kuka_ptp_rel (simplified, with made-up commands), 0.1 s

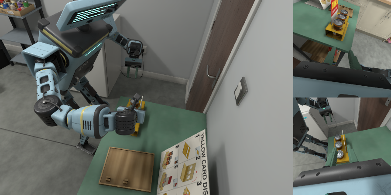R joints 120 49 -82 63 -37 95 -82, 570 -277 1073, -18 81 -56, 98 22 1, 31. L joints 48 44 -28 141 -112 65 -7, 385 80 937, 28 -80 -53, -94 -34 1, 40. Torso joints 392. Base. Camera 789 -795 1723, -22 67 -71, 92 39 8

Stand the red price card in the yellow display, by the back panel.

END
